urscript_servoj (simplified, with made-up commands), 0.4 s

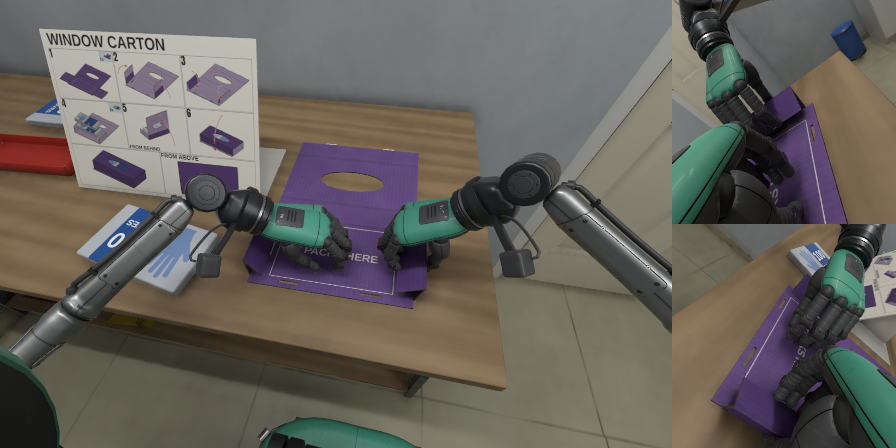R joints 43 36 -47 109 75 -76 -40, 411 -36 33, 2 0 -100, -2 100 0, 32, tips 15 20 124, 21 66 125, 4 68 126, -12 63 122, -28 65 109. L joints 11 41 -17 118 81 -68 -52, 389 101 23, 6 -27 -96, -17 95 -27, 25, tips 15 -27 124, 20 -67 125, 4 -67 126, -12 -67 122, -28 -69 109. Torso joints 250. Base. Head 12 45. Camera 128 16 476, 60 15 -78, 21 -98 -2
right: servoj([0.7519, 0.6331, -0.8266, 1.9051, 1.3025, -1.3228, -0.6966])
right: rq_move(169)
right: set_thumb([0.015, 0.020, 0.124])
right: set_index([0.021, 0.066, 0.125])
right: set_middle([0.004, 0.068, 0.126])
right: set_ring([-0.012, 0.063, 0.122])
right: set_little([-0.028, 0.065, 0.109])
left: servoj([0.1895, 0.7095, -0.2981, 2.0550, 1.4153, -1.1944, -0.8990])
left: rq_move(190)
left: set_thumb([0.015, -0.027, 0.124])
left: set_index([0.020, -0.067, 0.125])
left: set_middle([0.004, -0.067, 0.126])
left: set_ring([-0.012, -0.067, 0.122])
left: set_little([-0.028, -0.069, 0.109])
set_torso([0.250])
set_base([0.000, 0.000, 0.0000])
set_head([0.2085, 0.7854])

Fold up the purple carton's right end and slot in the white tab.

right: servoj([0.7626, 0.6306, -0.8273, 1.8835, 1.3389, -1.3427, -0.7603])
right: rq_move(217)
right: set_thumb([0.016, 0.043, 0.119])
right: set_index([0.021, 0.055, 0.122])
right: set_middle([0.005, 0.057, 0.122])
right: set_ring([-0.012, 0.062, 0.121])
right: set_little([-0.028, 0.062, 0.109])
left: servoj([0.1710, 0.7031, -0.3013, 2.0386, 1.4192, -1.1841, -0.9217])
left: rq_move(154)
left: set_thumb([0.021, -0.014, 0.127])
left: set_index([0.020, -0.066, 0.125])
left: set_ring([-0.012, -0.068, 0.122])
set_base([0.000, 0.000, 0.0003])
